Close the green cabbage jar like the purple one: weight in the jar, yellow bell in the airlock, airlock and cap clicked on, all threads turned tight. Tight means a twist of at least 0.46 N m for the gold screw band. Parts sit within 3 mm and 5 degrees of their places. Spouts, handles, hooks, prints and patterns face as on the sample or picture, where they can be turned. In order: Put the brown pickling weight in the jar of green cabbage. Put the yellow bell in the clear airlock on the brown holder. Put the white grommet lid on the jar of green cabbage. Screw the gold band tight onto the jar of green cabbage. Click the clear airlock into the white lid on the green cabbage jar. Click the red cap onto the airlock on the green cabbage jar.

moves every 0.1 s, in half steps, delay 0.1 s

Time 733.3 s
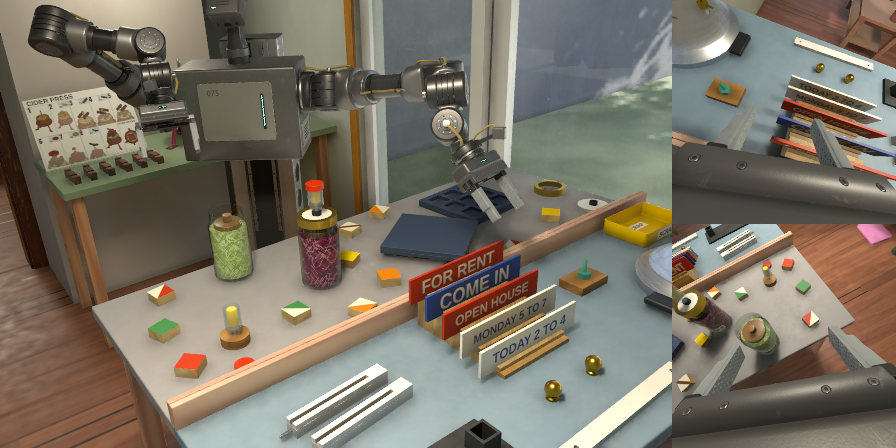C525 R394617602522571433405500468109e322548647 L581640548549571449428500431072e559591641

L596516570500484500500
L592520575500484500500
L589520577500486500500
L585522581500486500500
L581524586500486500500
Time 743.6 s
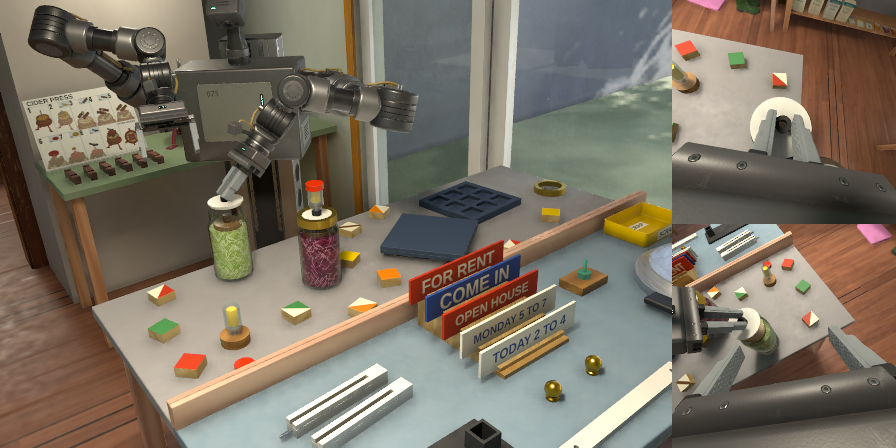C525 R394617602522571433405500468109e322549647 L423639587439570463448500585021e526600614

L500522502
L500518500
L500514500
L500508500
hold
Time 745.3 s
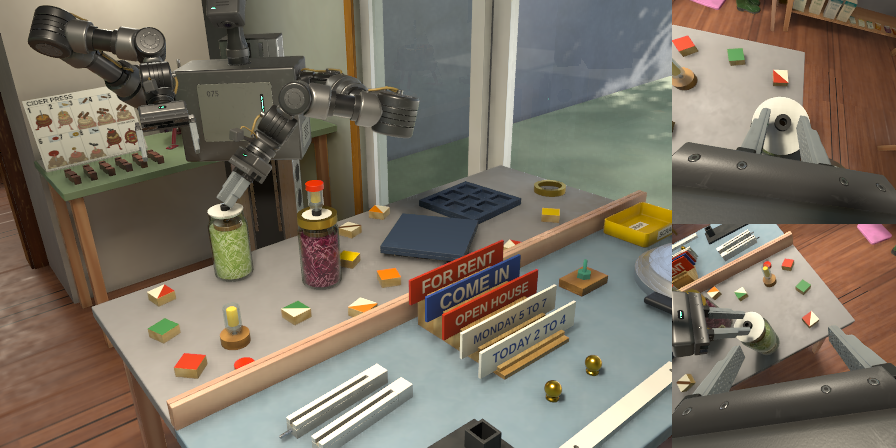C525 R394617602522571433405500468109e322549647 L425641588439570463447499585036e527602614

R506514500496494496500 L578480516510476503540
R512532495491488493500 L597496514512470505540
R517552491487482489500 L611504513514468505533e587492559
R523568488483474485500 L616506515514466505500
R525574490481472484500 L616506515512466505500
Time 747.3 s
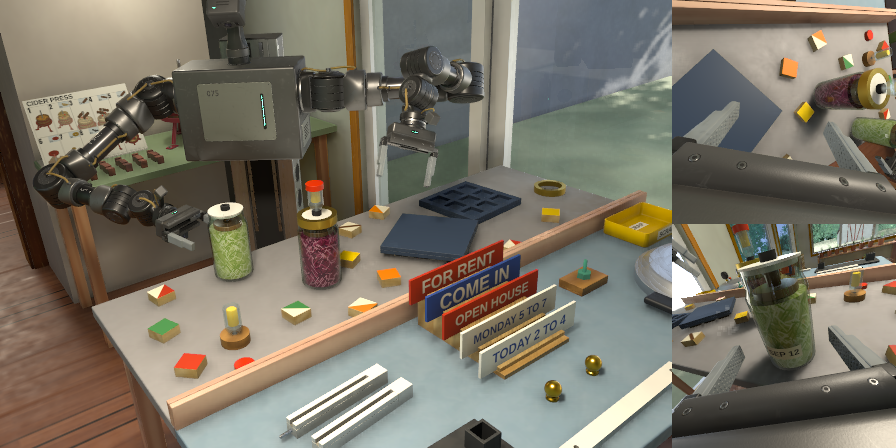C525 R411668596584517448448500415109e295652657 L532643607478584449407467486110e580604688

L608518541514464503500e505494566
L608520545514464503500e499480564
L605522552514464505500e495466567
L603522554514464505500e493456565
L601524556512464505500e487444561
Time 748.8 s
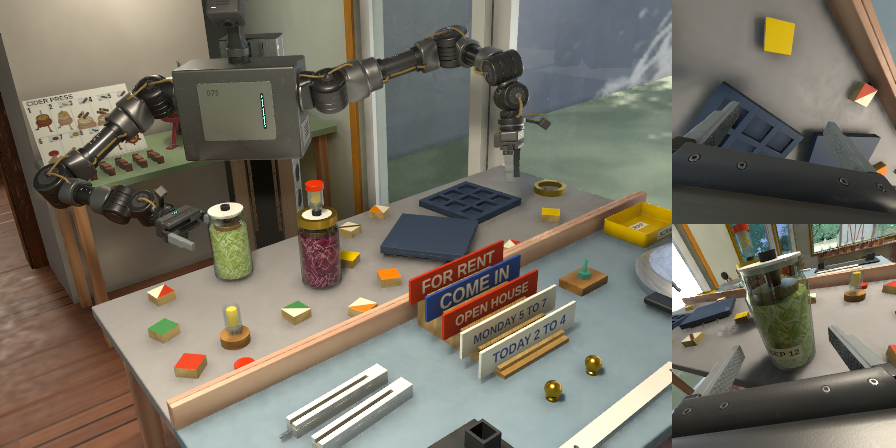C525 R411668596584517448448500415109e295652658 L609663652502597476465478409110e576584720

L575536582514466503500
L575536582514466505500
L575536582512468505500
L575538582514468505500
L575538582514468505500
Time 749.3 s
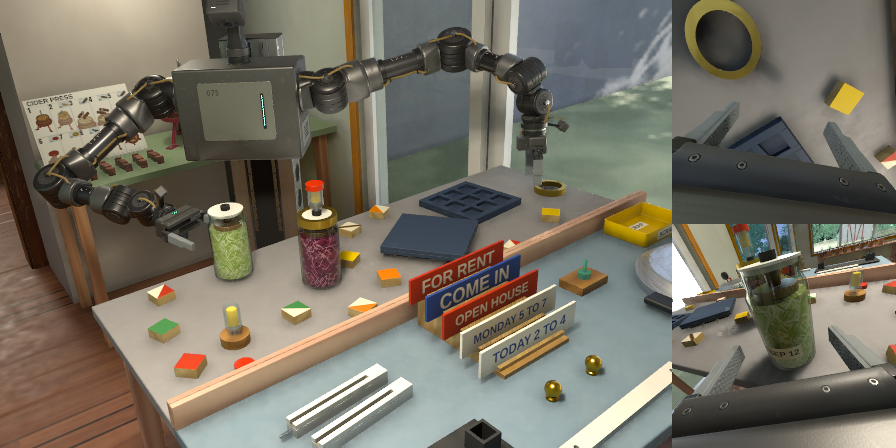C525 R411668596584517448448500415109e295652658 L628672673502599489495489401110e577586715

L566534573512470503500
L555528562510474503500
L540520545508482501500e508562431
L526512526506490500500
L513504511
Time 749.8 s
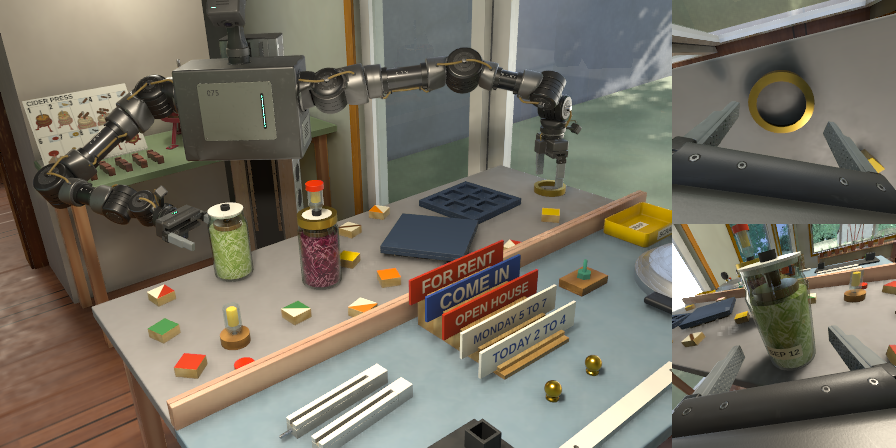C525 R411668596584517448448500415109e295652658 L644680691500600498519499402110e580599697

L504500506502498500500
hold
hold
L500500498
L498504498
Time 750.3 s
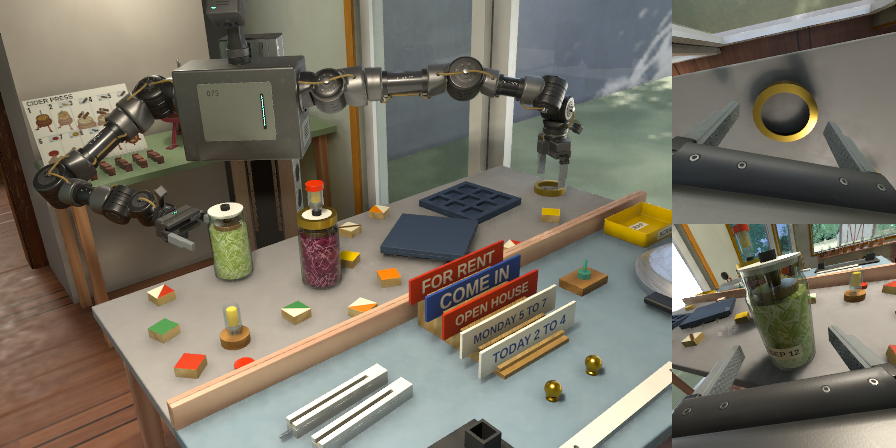C525 R411668596584517448448500415109e295652657 L646681692500600500521500402110e580602694

L498510498
L498518498
L498524496
L498526496
L498522498
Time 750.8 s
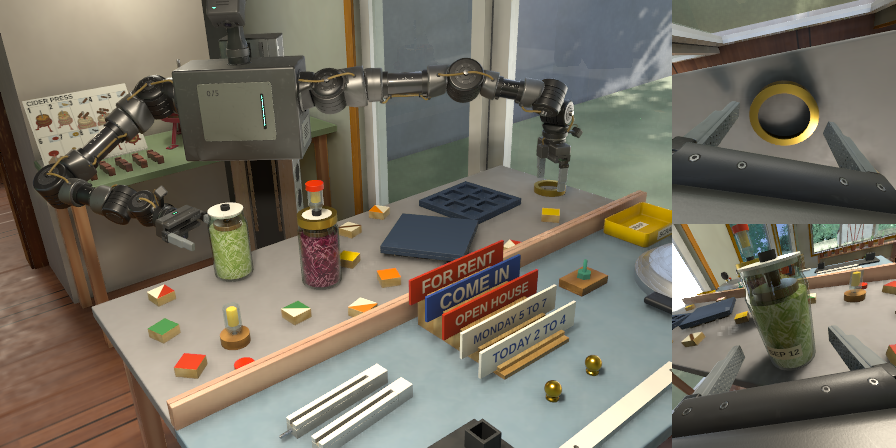C525 R411668596584517448448500415109e295652657 L645684692500600500521500402110e580604694

L498514500
L498506500
L500502500500500500467
hold
L500502500
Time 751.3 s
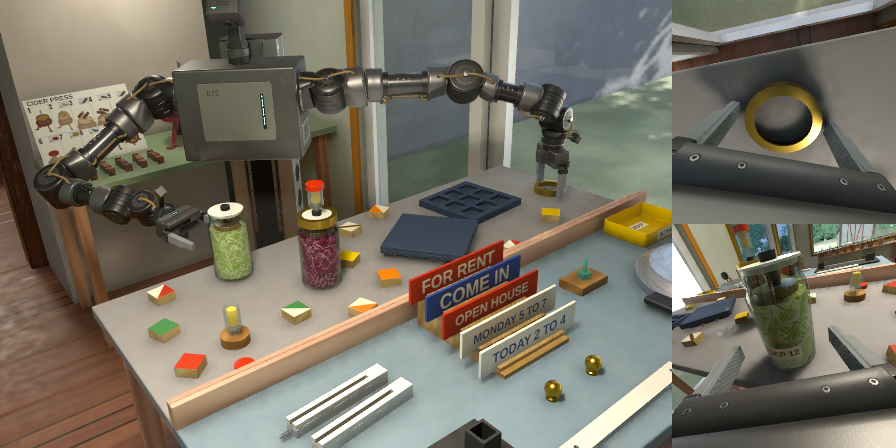C525 R411668596584517448448500415109e295652657 L645688691500600500521500402106e581605695

hold
hold
hold
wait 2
L500488500
L500474498498500500500
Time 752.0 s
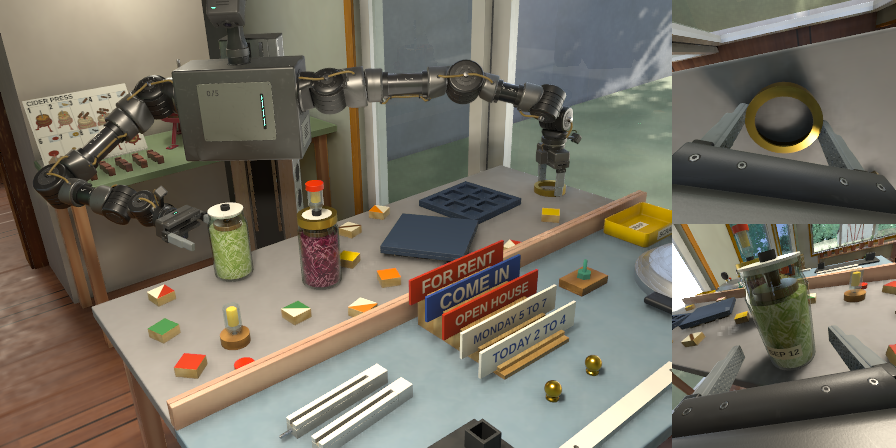C525 R411668596584517448448500415109e295652657 L645688691500600500521500402089e581605695

L495452490494500502500
L486436477489500507500
L476438450483500509500
L463454421477500512500
L454472401475500514500
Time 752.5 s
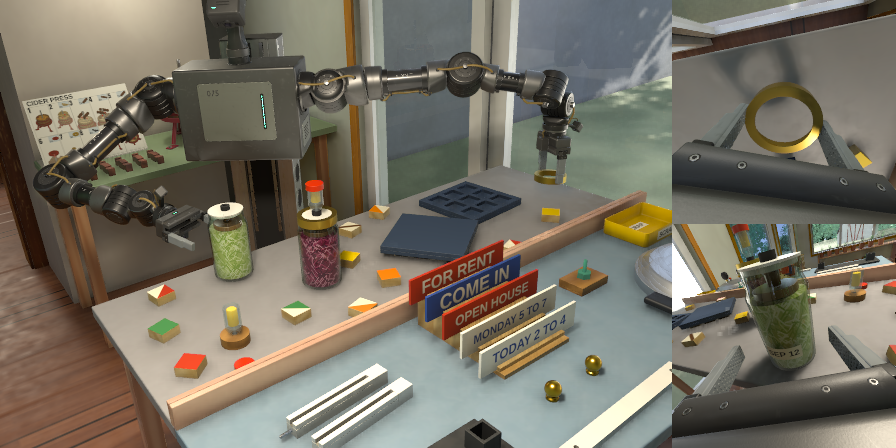C525 R411668596584517448448500415109e295652657 L642675684495599491521492403089e580596695

L449484392475500516500
L449490388475500516500e498488502
L447490386477500514500e498492506
L447488386475500514500e501498510
L447488386475500514500
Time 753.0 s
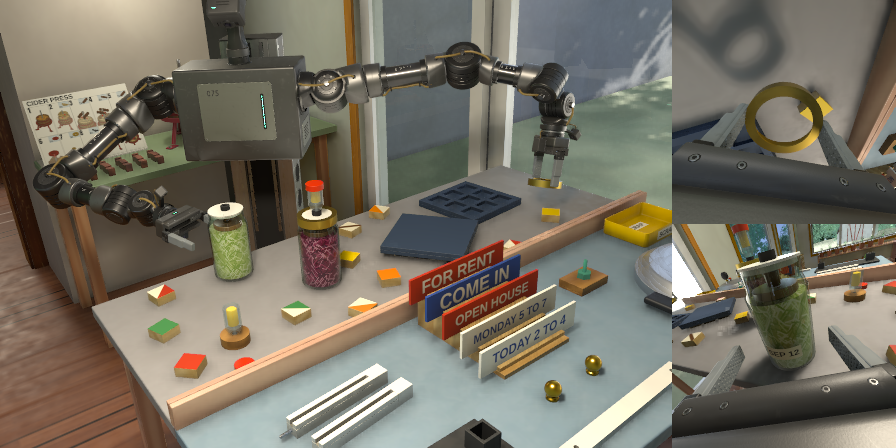C525 R411668596584517448448500415109e295652657 L629671656483594471523475406089e580593696

L445488388475500514500
L443488388475500514500
L435484393473500516500
L430480399473500516500
L420478406471500516500
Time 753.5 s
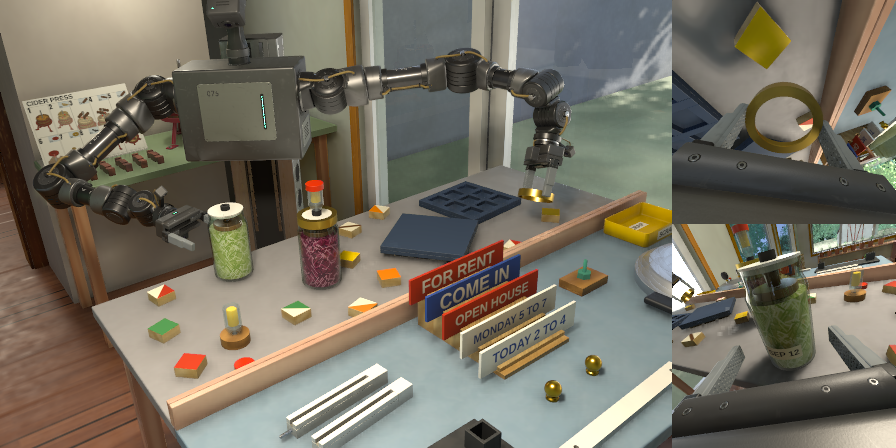C525 R411668596584517448448500415109e295652657 L616668631473584454527460412089e580597696

L413476417473500516500
L404474430481502516500
L397474442491504515500
L392476457505506514500
L389476471513508511500
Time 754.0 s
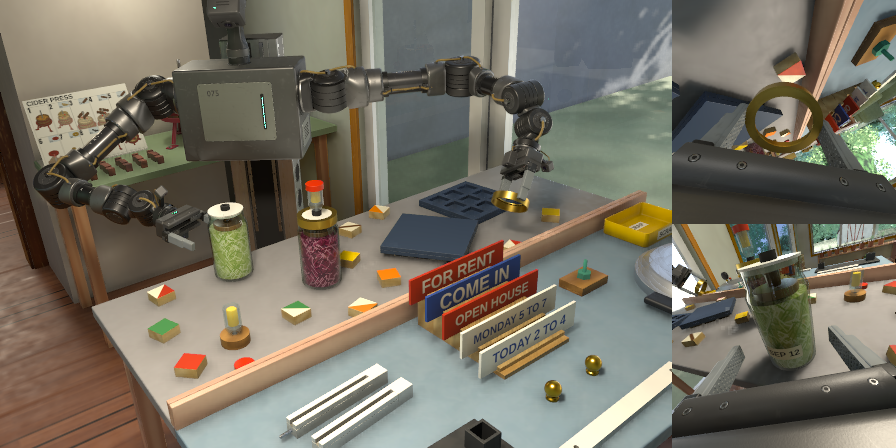C525 R411668596584517448448500415109e295652657 L593662610462570440532449420089e580602704

L384474483517510511500
L381472492517510511500
L382472502517510511500
L385472511517510511500e501508486
L385472517515510511500
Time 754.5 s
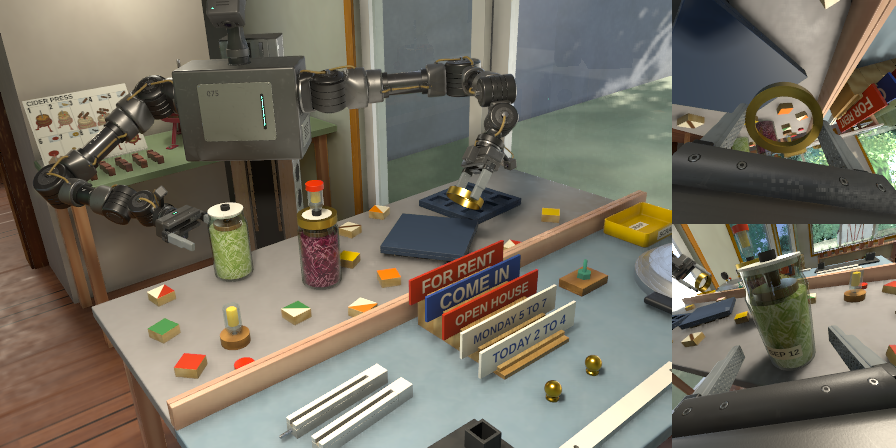C525 R411668596584517448448500415109e295652657 L563655606451573453530463412089e581602700

L385472517515510511500
L383472518515510511500
L383472518515510511500
L383472516515510509500
L381474512517510511500
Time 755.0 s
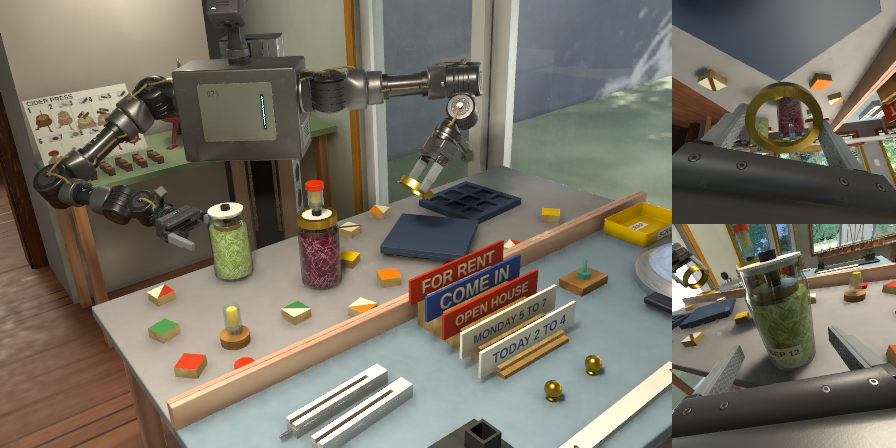C525 R411668596584517448448500415109e295652657 L534648610442574467526478406089e581604696

L380474508517508511500
L382476504515508511500
L382476502515510511500
L381478498515510511500
L379480494517510511500e474498404
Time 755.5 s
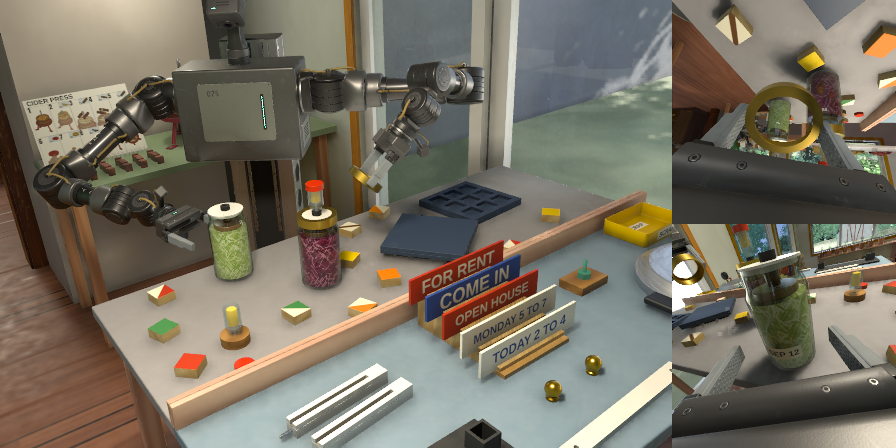C525 R411668596584517448448500415109e295652657 L504642612434573482519493402089e578604679

L383482489515508509500e464494403
L388484485512506495500e451484386
L390490481509504483500e429470371
L390494475506502469500
L391494473503500464500e382432361
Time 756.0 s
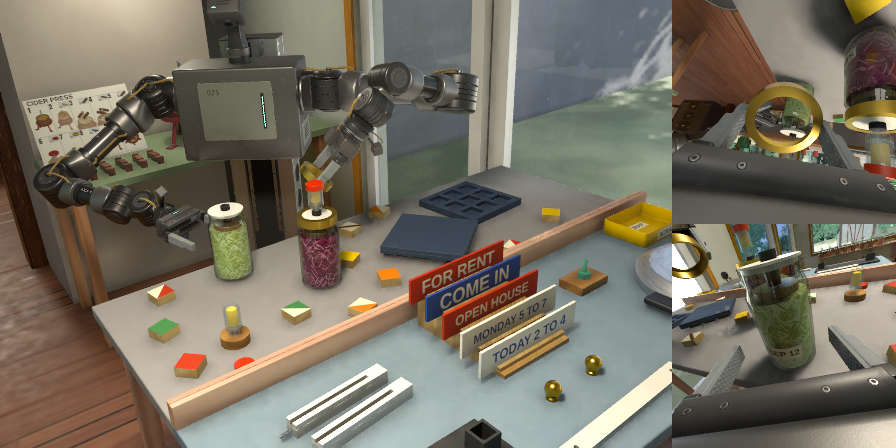C525 R412668596584517448448500415109e295652658 L474638609434575495513505401089e567602651

L395496470503500460500e364406377
L397496466503500460500e347384400
L399498462501500460500e333378423
L398500458501500460500e319378447
L402500456501500462500e309392469
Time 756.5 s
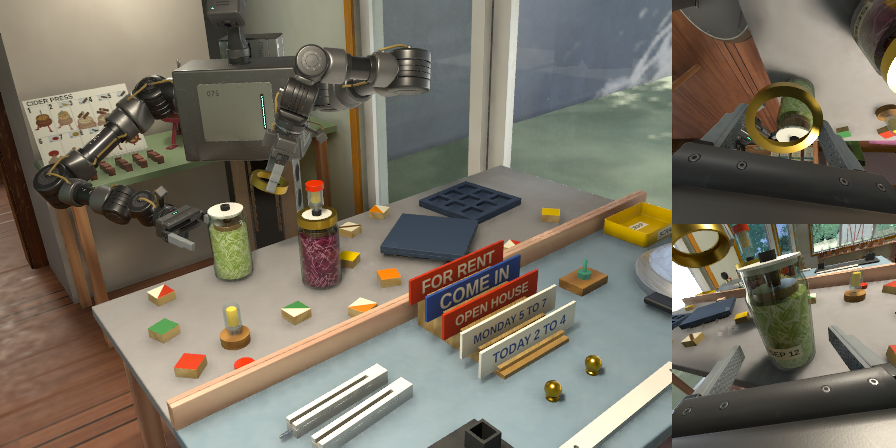C525 R411668596584517448448500415109e295652657 L447637601463593498514504401089e531577622

L404500454501500462500e300410488
L412502455501500466500e307436502
L425502460502500470500e327458514
L447502470500500480500e371478517
L466502483501500488500e417490515
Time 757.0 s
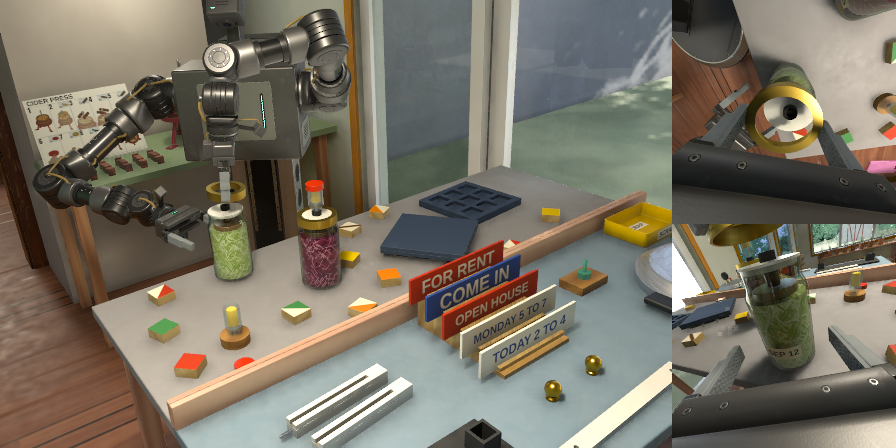C525 R411668596584517448448500415109e295652657 L422638589496600500516501401089e477556620

L487500491
hold
hold
hold
L498500502
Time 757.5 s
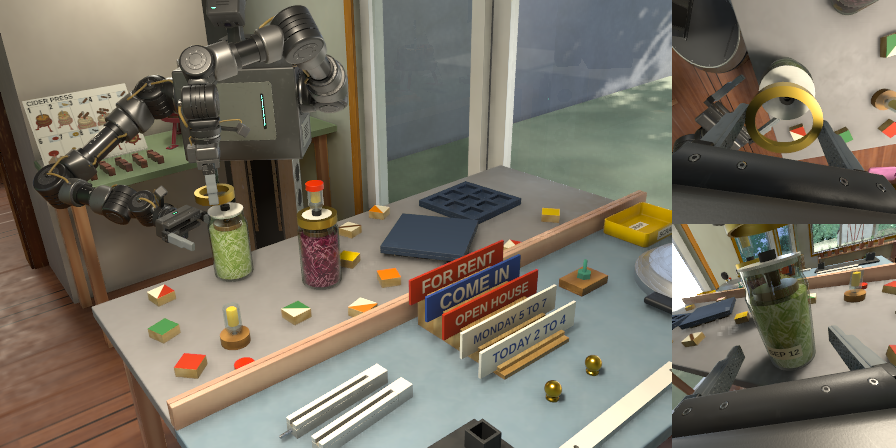C525 R411668596584517448448500415109e295652657 L420638587500600500516500401089e472556621

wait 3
L500500502
hold
hold
L500498500
hold
R504500498
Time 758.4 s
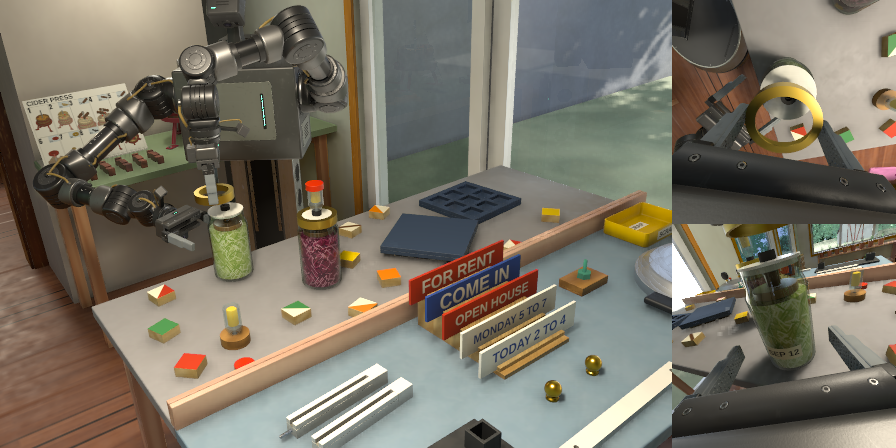C525 R411668596584517448448500415109e295652657 L419638587499600500516500401089e472556621

R511500493
R527502484
R542504474 L500500500
R552506468
R555504465
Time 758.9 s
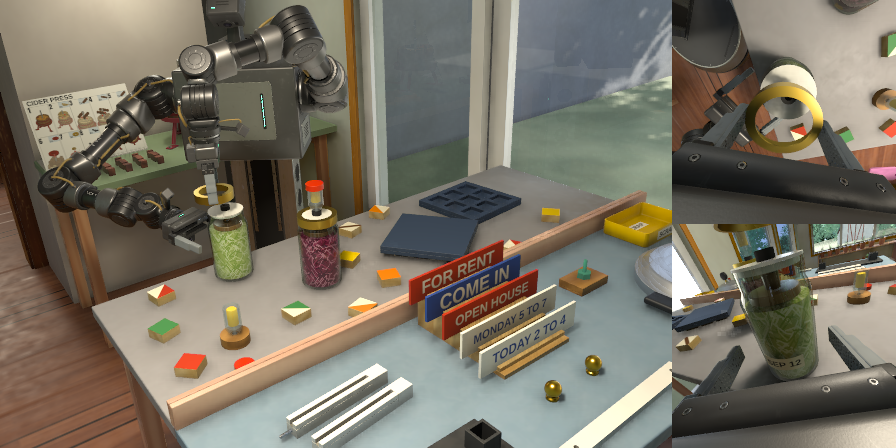C525 R418669592584517449448500415109e300653654 L419638587499600500516500401089e472556621

R548504470
R534502479
R519502488500500500472
R509500493
R504500498
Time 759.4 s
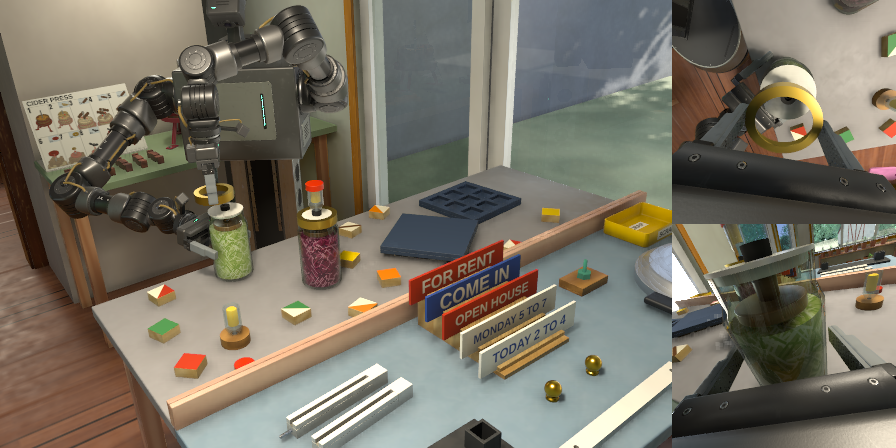C525 R427669586584517449448500415109e310655647 L419638587499600500516500401089e472556621

hold
hold
hold
hold
hold
hold
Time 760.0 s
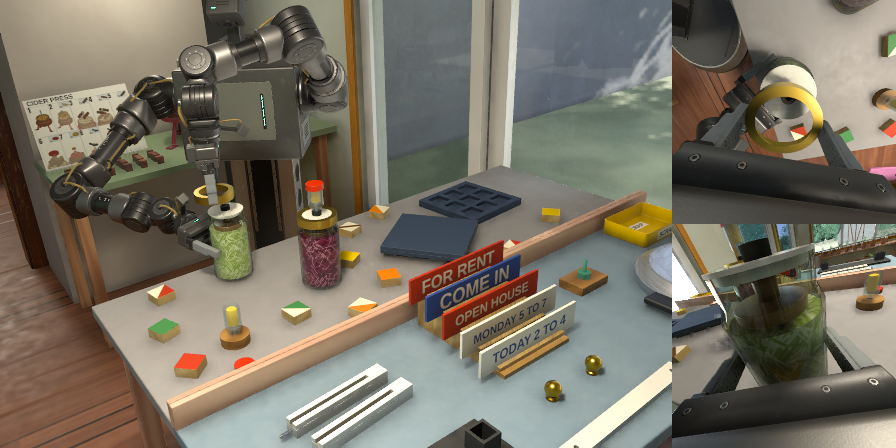C525 R427669586584517448448500415093e310655647 L419638587499600500516500401089e472556621

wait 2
L508504501
L516508503
L522516504
L524520504498500498500
L518522503
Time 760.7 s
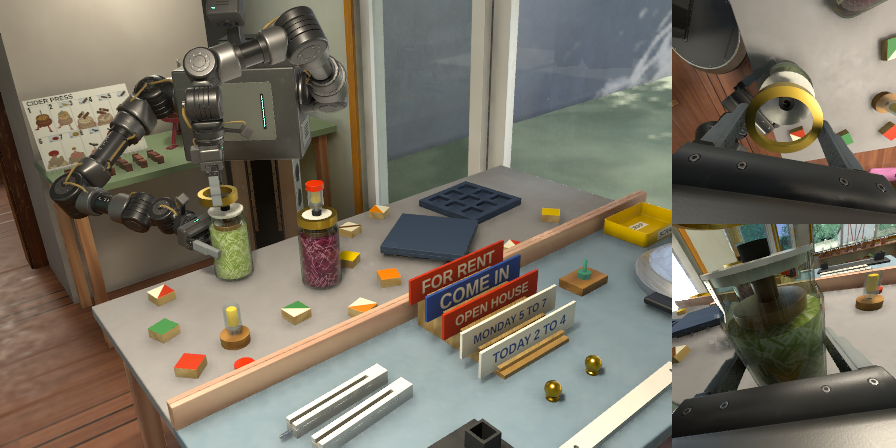C525 R427669586584517448448500415093e310655647 L422639588499600500516500401089e475556620

L508522501
L502524502
L500522500
L500520500
L500516500
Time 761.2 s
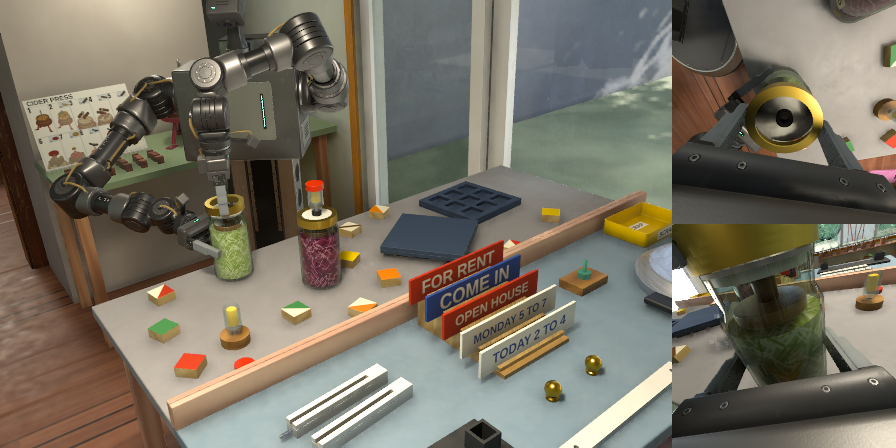C525 R427669586584517448448500415093e310655647 L424646588500600499516499401089e478560617

L500510500
hold
L500502500
hold
hold
L500502500500522500500
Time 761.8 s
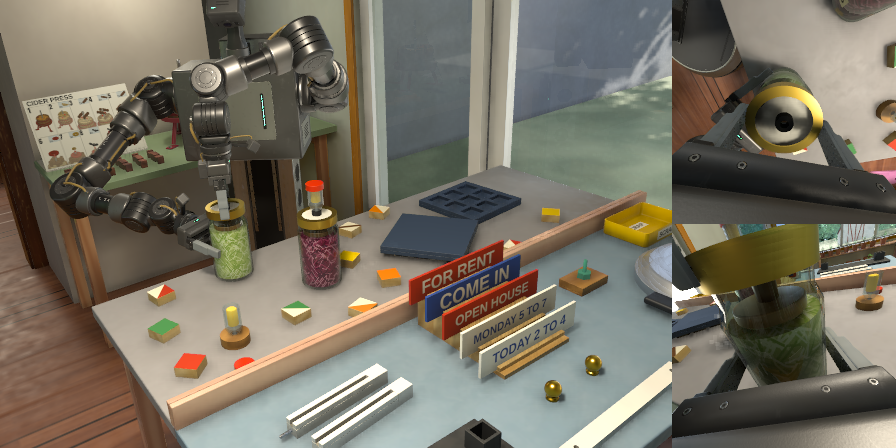C525 R427669586584517448448500415093e310655647 L424648588500600500516500401089e477561617

L500502500500546500500
L500502500500574500500e495482510
L500502500500594500500
L500502500500606500500
L500502500500608500500
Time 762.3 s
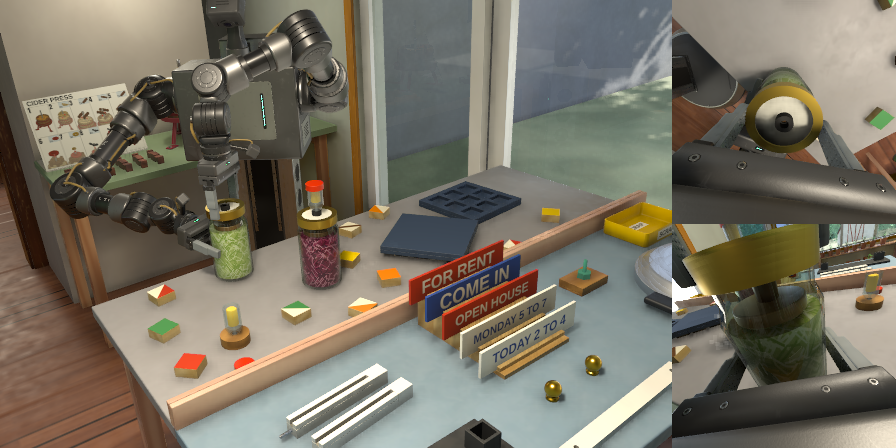C525 R427669586584517448448500415093e310655647 L424648588500600500460500408089e477558619

L500502500500606500500e487478517
L500502500500606500500
L500502500500606500500
L500502500500606498500e494494504
L500502500500608498500e500504496
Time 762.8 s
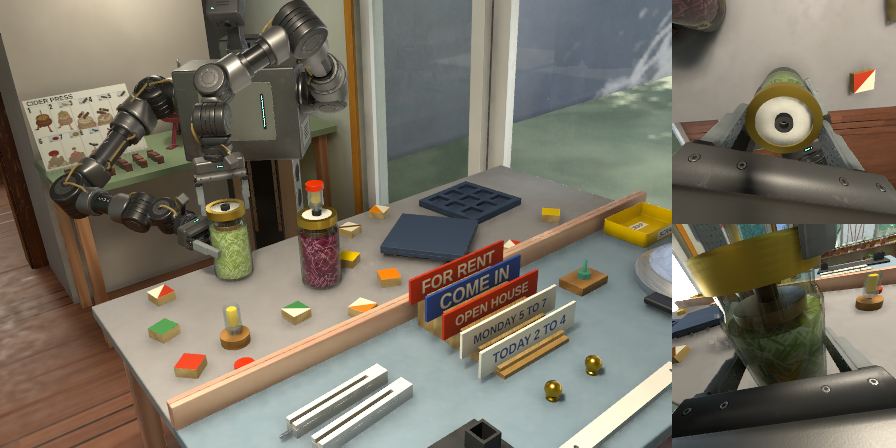C525 R427669586584517448448500415093e310655647 L424648588500600500401500489089e474553623

L500502500500606498500
L500502500500606498500e496500500
L500502500500608498500
L500502500500606498500e498504498
L500502500498606498500e500506496
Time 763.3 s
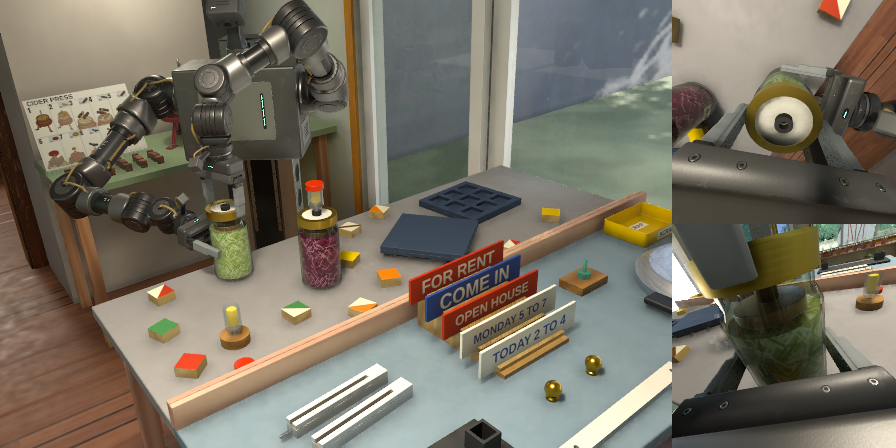C525 R427669586584517449448500415093e310655647 L425648588500600500426500568089e474553622

L500502498498606500500
L500502498498608500500e498500500
L500502498498606500500
L500502498498606500500e502504498
L500502498498608500500
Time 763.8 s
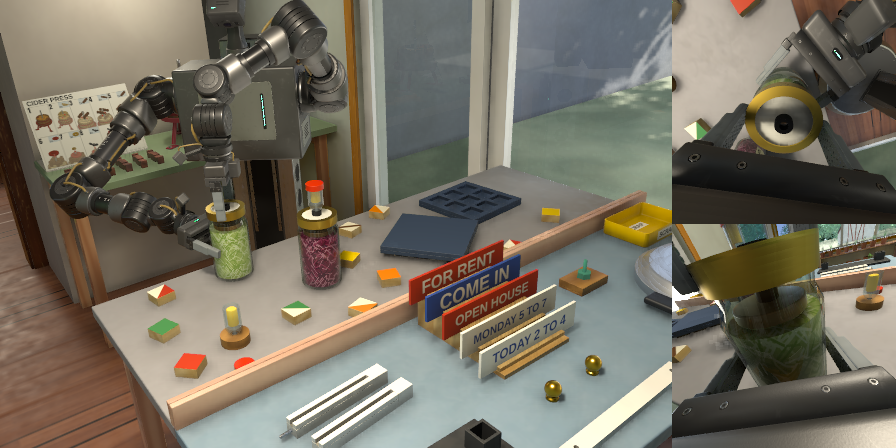C525 R427669586584517449448500415093e310655647 L425648588500600500512500599088e474553622

L500502498498606500500e502504498
L500502498498606500500
L500502498500604500500
L500502498500586500500
L500502498500562500517
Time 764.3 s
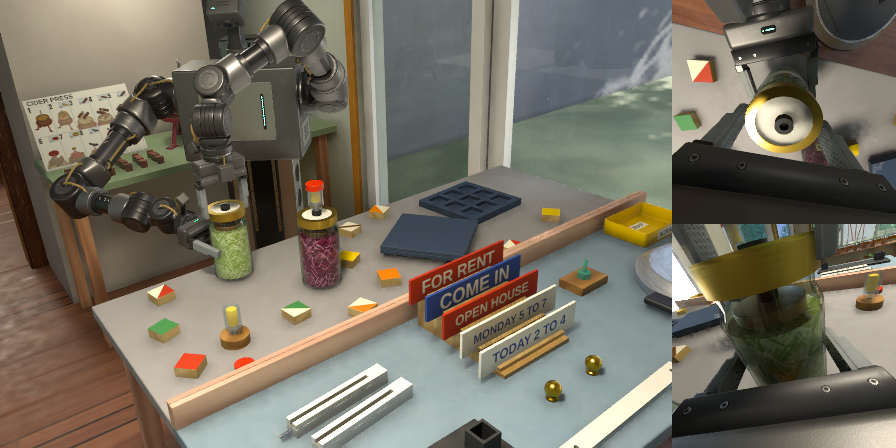C525 R427669586584517448448500415093e310655647 L425649588500600500589500545088e472551624

L500502498498534500500
hold
L500500500500502500500
L500498502500496500500
L500500502500478500500
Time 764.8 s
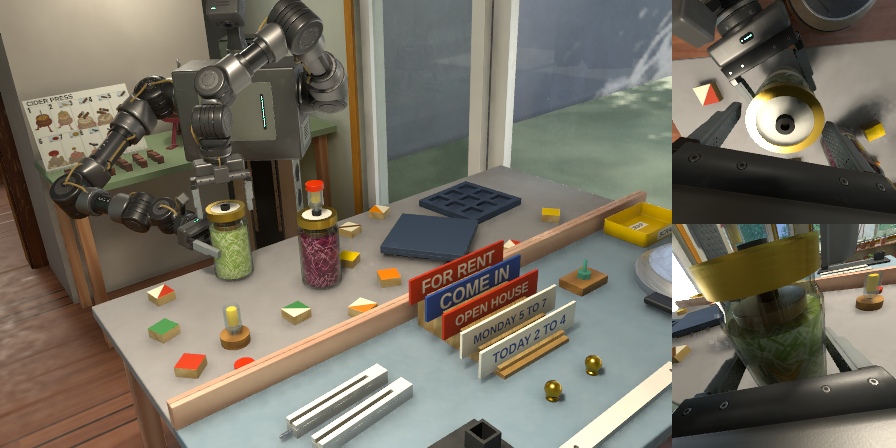C525 R427669586584517448448500415093e310655647 L424649588500600500595500530105e471551625

L502500502500456500500
L502500500500428500500
L500500500500406500500
L500500500500396500500
L500500500500392500500
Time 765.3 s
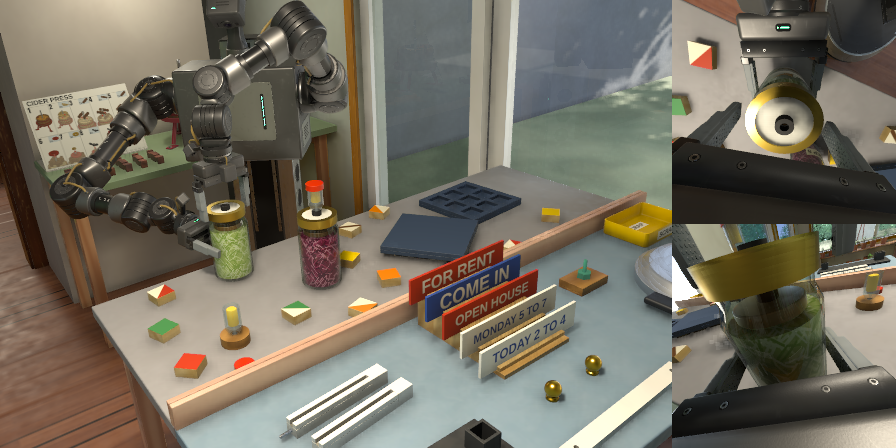C525 R427669586584517448448500415093e310655647 L425649588500600500564500577105e473553622

L500500500500394500500
L500500500498392500500
L502500502498394500500
L502500502500394500500
L500500500500394502500
